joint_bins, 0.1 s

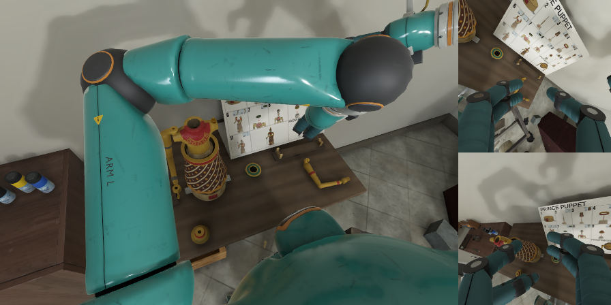R joints 84 80 -30 127 -86 65 -30, 443 -114 467, 55 59 -59, 40 -81 -43, 37, tips 0 -27 145, 12 26 147, -12 26 146. L joints 111 34 -56 121 -104 97 63, 374 -74 380, 52 -26 -81, 52 -66 55, 35, tips 0 27 145, 12 -26 147, -12 -25 147. Torso joints 470. Base. Camera 87 169 709, 55 -13 -82, -18 -98 3

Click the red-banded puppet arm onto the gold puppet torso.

128 128 128 128 128 128 128 74 128 128 128 128 128 128 128 128 128 126 116 122 117 125 126 139 71 128 128 128 128 128 128 128 128 128 128 128 128 128
